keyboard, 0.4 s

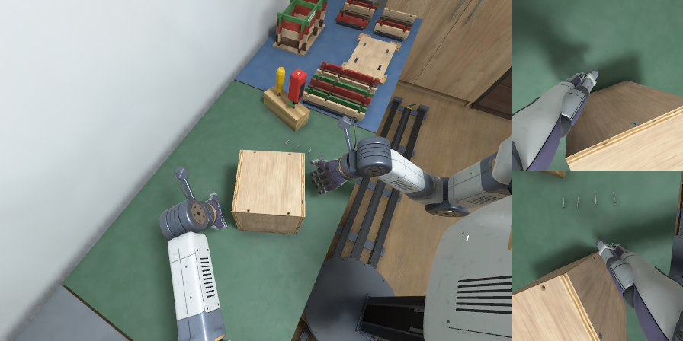R 108 639 307, -88 45 -15, 36 84 41, 30, tips 57 104 74, 27 143 97, 4 153 102, -17 145 97, -39 121 88. L -67 638 247, 79 45 43, 53 -84 -10, 30, tips 56 -104 74, 27 -144 96, 4 -153 102, -18 -145 97, -39 -121 88. Base. Camera 773, -3 88 47, 100 3 0

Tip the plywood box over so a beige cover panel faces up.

R> a13 w23 k4 q15 l3 x1 L> d10 s18 k4 q15 l3 x1
